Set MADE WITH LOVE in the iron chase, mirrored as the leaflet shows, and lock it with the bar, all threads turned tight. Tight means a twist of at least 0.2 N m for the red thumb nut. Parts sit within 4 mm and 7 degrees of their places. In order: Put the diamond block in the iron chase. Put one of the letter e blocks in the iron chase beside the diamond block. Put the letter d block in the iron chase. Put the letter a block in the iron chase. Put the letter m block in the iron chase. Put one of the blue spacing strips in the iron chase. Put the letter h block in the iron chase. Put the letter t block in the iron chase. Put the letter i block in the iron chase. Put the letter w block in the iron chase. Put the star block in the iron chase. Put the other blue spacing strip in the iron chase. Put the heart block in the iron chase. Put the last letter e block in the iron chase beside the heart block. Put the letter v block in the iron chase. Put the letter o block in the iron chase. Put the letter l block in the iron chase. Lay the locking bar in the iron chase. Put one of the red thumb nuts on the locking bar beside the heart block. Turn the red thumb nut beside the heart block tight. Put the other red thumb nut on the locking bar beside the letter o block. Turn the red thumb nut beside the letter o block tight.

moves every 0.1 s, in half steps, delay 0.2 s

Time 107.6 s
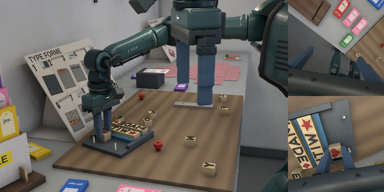C517 R467595470499600499444499417027e524528517 L522537375500600500485500599110e575482323

R497502501
hold
hold
R500502500500500500510
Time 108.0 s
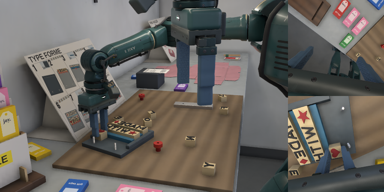C517 R465595471499600499444499417027e524528516 L522537375500600500485500599110e575482323

R500502500500500500505
hold
hold
R500486500
R499462502
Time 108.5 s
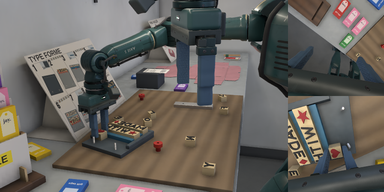C517 R465596471499600499444499417032e524528516 L522537375500600500485500599110e575482323

R503454514
R510464534500502500500
R519480564500508500508e521480560
R527492591500510500500e532480580
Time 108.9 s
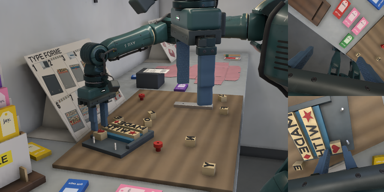C517 R465590472499600499444499417032e525525518 L522537375500600500485500599110e575482323

R531498608500512500500e544490592
R534500613500512500500e547496586
R529506598501512498500
R522518574501508498500
